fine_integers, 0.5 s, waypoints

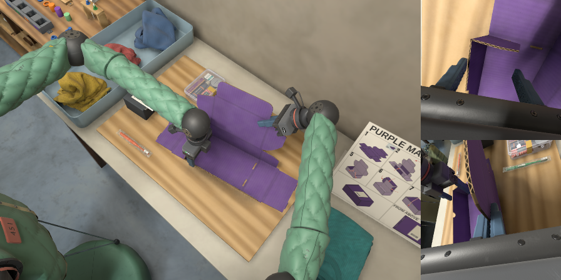R 876 -189 214, -33 71 -63, 95 24 -22, 2. L 679 -82 99, 0 0 -100, 97 23 0, 79. Base. Camera 376 -477 1108, 32 35 -88, 72 -69 -1
87562,-18883,21367,-15016,-17288,-4503,248,67886,-8199,9948,-19421,-24659,24,7872,0,0,0

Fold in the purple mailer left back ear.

87338,-18625,20714,-15089,-17232,-4454,0,67510,-7987,11942,-19432,-24647,22,7872,-3,4,3
